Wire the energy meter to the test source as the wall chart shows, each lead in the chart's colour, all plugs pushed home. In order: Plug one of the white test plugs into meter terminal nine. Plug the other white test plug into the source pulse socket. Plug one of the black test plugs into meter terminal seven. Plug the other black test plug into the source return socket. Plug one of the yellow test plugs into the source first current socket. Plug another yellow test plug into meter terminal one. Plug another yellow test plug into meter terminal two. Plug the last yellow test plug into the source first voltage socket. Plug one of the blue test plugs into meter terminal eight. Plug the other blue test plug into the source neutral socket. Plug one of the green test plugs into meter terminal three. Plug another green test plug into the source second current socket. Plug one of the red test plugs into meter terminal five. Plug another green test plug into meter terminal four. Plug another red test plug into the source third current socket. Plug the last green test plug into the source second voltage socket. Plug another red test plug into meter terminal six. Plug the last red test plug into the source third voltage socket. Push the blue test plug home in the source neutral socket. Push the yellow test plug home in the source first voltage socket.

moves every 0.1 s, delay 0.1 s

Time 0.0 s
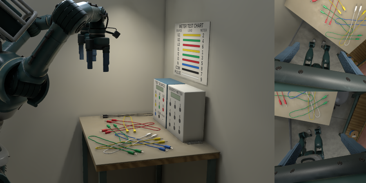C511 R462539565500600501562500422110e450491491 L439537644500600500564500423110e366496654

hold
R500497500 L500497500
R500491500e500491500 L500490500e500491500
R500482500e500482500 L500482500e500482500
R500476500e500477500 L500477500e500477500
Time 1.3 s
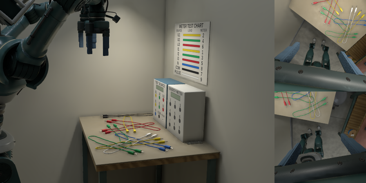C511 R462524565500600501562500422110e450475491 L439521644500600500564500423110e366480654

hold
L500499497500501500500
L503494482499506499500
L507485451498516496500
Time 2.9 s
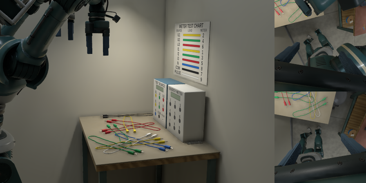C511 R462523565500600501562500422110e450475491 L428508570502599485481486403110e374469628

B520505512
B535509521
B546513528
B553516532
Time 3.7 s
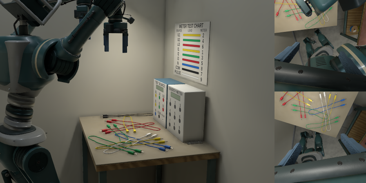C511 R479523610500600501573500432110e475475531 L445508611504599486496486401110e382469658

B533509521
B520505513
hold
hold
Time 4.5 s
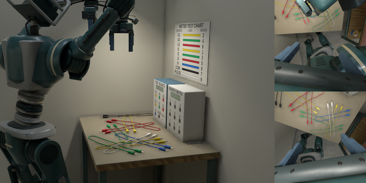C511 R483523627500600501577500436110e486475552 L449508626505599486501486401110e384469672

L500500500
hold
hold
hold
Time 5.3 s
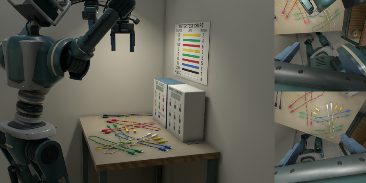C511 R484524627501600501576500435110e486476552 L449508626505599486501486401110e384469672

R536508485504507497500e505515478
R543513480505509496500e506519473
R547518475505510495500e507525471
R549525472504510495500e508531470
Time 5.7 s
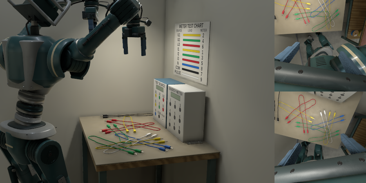C511 R501528619507599508567501426110e489482543 L449508626505599486501486401110e384469672

R549533470504510496500e509537470
R547540470504510497500e509543472
R542549472503508497500e509548475
R535556477502505497500e509553480
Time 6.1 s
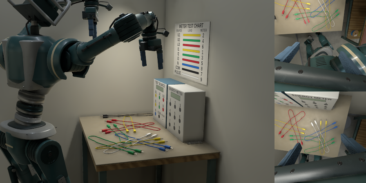C511 R522544606513598512556503417110e493498530 L449508626505599486501486401110e384469672

R526561485501503497500
R517564494500500498500
R509564504500497498500e509555500
R501560513501495498500e507554506
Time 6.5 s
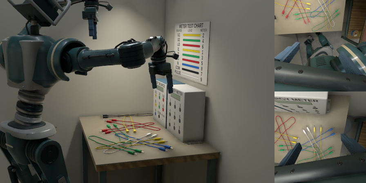C511 R532570601515598513554503416110e496521524 L449508626505599486501486401110e384469672

R494555521501493498500e506552512
R490548528501491497500e506546518
R486541531501490497500e504540518
R484532531502491497500e503532519
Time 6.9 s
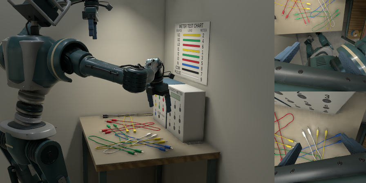C511 R529591610517597516562502422110e499543529 L449508626505599486501486401110e384469672

R484525529502491497500e502526518
R486518525502492497500e501520515
R489512519502494497500e501513513
R492507512501496498500
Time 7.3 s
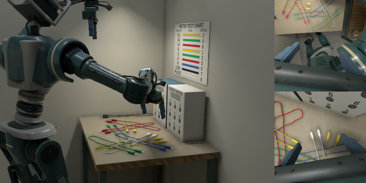C511 R522603623519596521573501432110e500555537 L449508626505599486501486401110e384469672

R496503506
hold
hold
hold
hold
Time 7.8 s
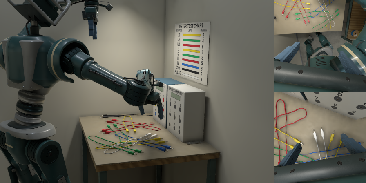C511 R521605626520596522575500434110e500558539 L449508626505599486501486401110e384469672

R500508499502500499460
R501517499504501497460
R501527499509501492460
R500532500512500490460
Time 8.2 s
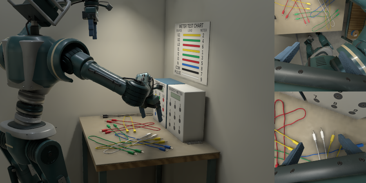C511 R521608625522594524574500433097e499558537 L449508626505599486501486401110e384469672

R498527500509499493460
R499517500503500497460
R500508500500500499460
R500503500500500500465
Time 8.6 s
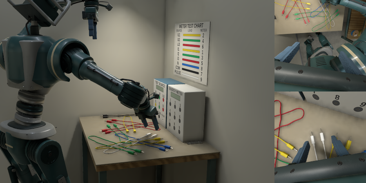C511 R521619625531588535574500433061e496559532 L449508626505599486501486401110e384469672

hold
hold
hold
hold
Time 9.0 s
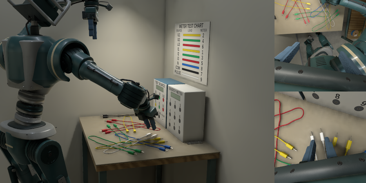C511 R521620625531588535574500433026e496559532 L449508626505599486501486401110e384469672

R502506501
R504513501
R505518502
R505521502500501500500
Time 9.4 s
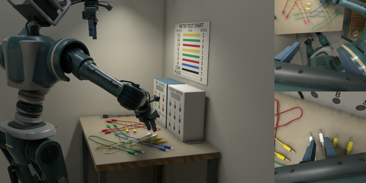C511 R522624626532588535574500433026e496560532 L449508626505599486501486401110e384469672

R504518501
R503514500
R502508501
R502505501
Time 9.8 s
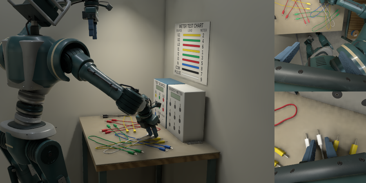C511 R524631626532588535574500432026e494565534 L449508626505599486501486401110e384469672

hold
hold
R501501500500500500474
hold
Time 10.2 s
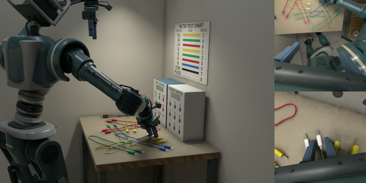C511 R524631626532588535574500432025e494566535 L449508626505599486501486401110e384469672

hold
hold
hold
hold
hold
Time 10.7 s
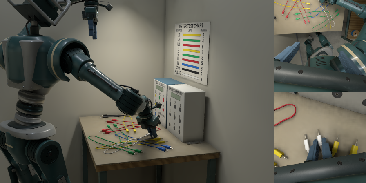C511 R524631626532588535574500432011e494566535 L449508626505599486501486401110e384469672

R499494500
R499484499
R499468497
R498456493500503500500
R498453482500516500500
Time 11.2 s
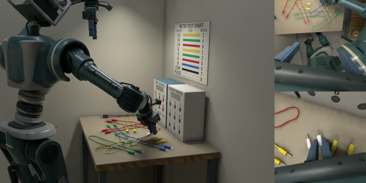C511 R524624626532588535574500432011e495562533 L449508626505599486501486401110e384469672

R501460472500529500500
R513488471500535499500
R525516475500535499500
R530530486501523499500
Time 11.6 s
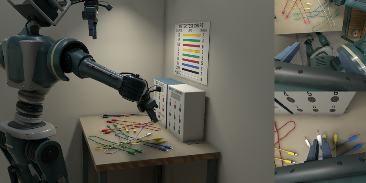C511 R524608617541588525551500414011e497552529 L449508626505599486501486401110e384469672

R529528497500509499500
R522520501
R514511503
R506505501
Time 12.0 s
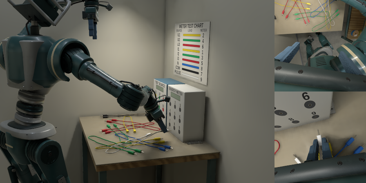C511 R537620613547587512526500403011e495561533 L449508626505599486501486401110e384469672

hold
R500500500
hold
R501500501
R506501503
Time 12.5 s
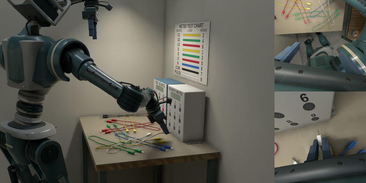C511 R539622613547587513526500403011e495562533 L449508626505599486501486401110e384469672

R512501504501500499500
R515501504
R515500504e503500506
R512499504
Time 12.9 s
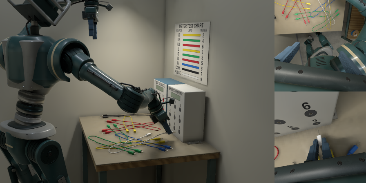C511 R542622614548587513526500403011e495564535 L449508626505599486501486401110e384469672

R510500503
R509501502
R511500503
R514500503
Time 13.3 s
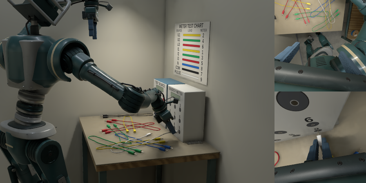C511 R547622615548587513526500403011e496564538 L449508626505599486501486401110e384469672

R515500504
R515500504
R515500504
hold
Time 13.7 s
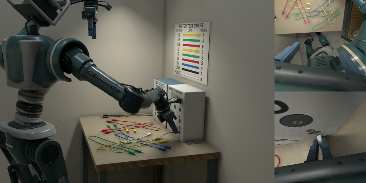C511 R550622616546588513526500403011e497566540 L448508626505599486501486401110e384469672

R512500503
R506500501
R500500500
R499500500
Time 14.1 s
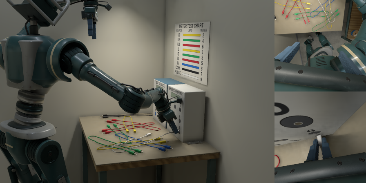C511 R550622616546588513526500404011e497565540 L448508626505599486501486401110e384469672

R499500500
hold
hold
R499500500500500499515
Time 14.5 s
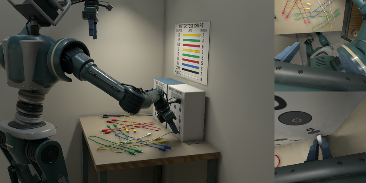C511 R550622616548587513526500403011e497565539 L449508626505599486501486401110e384469672

hold
R499500500500500500500
hold
R500499499
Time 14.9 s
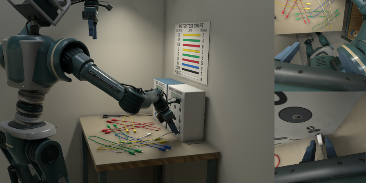C511 R550622616548587513526500403026e497565539 L449508626505599486501486401110e384469672

R496495499
R490489498
R480481499500499500500
R469474501500497500500
